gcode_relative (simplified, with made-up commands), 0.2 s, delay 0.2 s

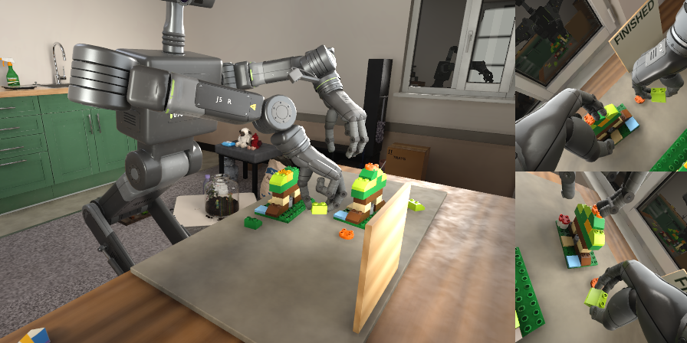R 587 -74 825, 0 0 -100, 78 62 0, 26, tips 15 27 124, 23 67 125, 5 67 125, -10 42 56, -22 41 51. L 573 59 919, -1 0 -100, -98 22 0, 41, tips 15 -18 124, 24 -74 125, 6 -75 126, -10 -40 65, -22 -40 58. Base. Camera 880 -691 1117, -57 76 -31, 80 60 1

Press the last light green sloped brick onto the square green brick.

T1 G91 G1 X-30.2 Y29.2 Z22.0 A-0.2 B-0.2 C-7.7 S10.7
T2 G91 G1 X32.9 Y31.2 Z-5.9 A0.1 B0.3 C-4.0 S41.2
